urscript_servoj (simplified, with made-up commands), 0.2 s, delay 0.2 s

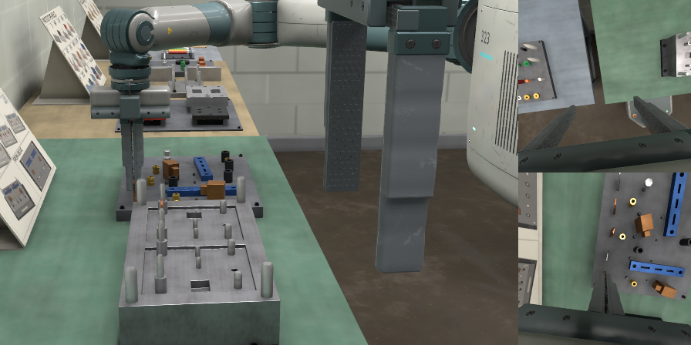R joints 86 49 -86 97 -92 91 -41, 628 -311 36, 0 0 -100, -100 1 0, 2. L joints 126 76 -95 108 -72 116 -145, 446 504 278, 0 0 -100, 0 -100 0, 128. Torso joints 664. Base. Camera 570 937 435, -12 -95 -29, -99 12 1
right: servoj([1.5012, 0.8537, -1.5011, 1.6966, -1.6143, 1.5912, -0.7192])
right: rq_move(251)
left: servoj([2.1932, 1.3351, -1.6562, 1.8777, -1.2575, 2.0165, -2.5336])
left: rq_move(0)
set_torso([0.664])
set_base([0.000, 0.000, 0.0000])

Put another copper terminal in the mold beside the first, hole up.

right: servoj([1.5622, 0.8480, -1.4729, 1.6988, -1.5654, 1.6597, -0.7095])
right: rq_move(255)
set_base([0.000, 0.000, -0.0002])
